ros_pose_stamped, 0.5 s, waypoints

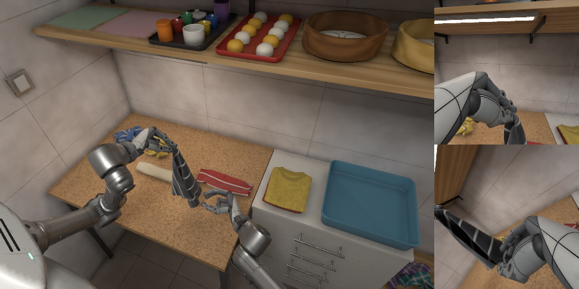R 549 -64 1000, -12 97 -19, 99 13 0, 21, tips 16 32 134, 26 69 135, 7 70 135, -11 44 71. L 587 69 1187, 49 -48 -73, -86 -41 -30, 0, tips 17 -42 136, 27 -53 135, 7 -51 136, -11 -46 61. Base. Camera 83 -368 1806, 64 33 -69, 41 -91 -5
right_pose: {position: {x: 0.5488, y: -0.0645, z: 1.0001}, orientation: {x: -0.510, y: -0.579, z: -0.421, w: 0.478}}
right_gripper: {position: 0.0211}
right_thumb: {thumb_x: 0.0156, thumb_y: 0.0324, thumb_z: 0.1336}
right_index: {index_x: 0.0256, index_y: 0.0689, index_z: 0.1352}
right_middle: {middle_x: 0.0066, middle_y: 0.0704, middle_z: 0.1346}
right_ring: {ring_x: -0.0107, ring_y: 0.0435, ring_z: 0.0708}
left_pose: {position: {x: 0.5868, y: 0.0694, z: 1.1867}, orientation: {x: 0.759, y: -0.539, z: 0.362, w: 0.056}}
left_gripper: {position: 0.0000}
left_thumb: {thumb_x: 0.0170, thumb_y: -0.0419, thumb_z: 0.1359}
left_index: {index_x: 0.0272, index_y: -0.0529, index_z: 0.1354}
left_middle: {middle_x: 0.0071, middle_y: -0.0510, middle_z: 0.1355}
left_ring: {ring_x: -0.0114, ring_y: -0.0460, ring_z: 0.0610}
base: {forward: 0.0000, left: 0.0000, turn_left: 0.000}

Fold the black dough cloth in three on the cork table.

right_pose: {position: {x: 0.5619, y: -0.0398, z: 1.0077}, orientation: {x: -0.430, y: -0.643, z: -0.352, w: 0.527}}
right_gripper: {position: 0.0215}
right_thumb: {thumb_x: 0.0156, thumb_y: 0.0315, thumb_z: 0.1337}
right_index: {index_x: 0.0256, index_y: 0.0697, index_z: 0.1353}
right_middle: {middle_x: 0.0066, middle_y: 0.0692, middle_z: 0.1350}
right_ring: {ring_x: -0.0107, ring_y: 0.0435, ring_z: 0.0716}
left_pose: {position: {x: 0.5862, y: 0.0696, z: 1.1873}, orientation: {x: 0.759, y: -0.537, z: 0.364, w: 0.060}}
left_thumb: {thumb_x: 0.0190, thumb_y: -0.0554, thumb_z: 0.1318}
left_index: {index_x: 0.0241, index_y: -0.0464, index_z: 0.1330}
left_middle: {middle_x: 0.0060, middle_y: -0.0463, middle_z: 0.1331}
left_ring: {ring_x: -0.0115, ring_y: -0.0465, ring_z: 0.0603}
base: {forward: 0.0001, left: 0.0000, turn_left: 0.000}
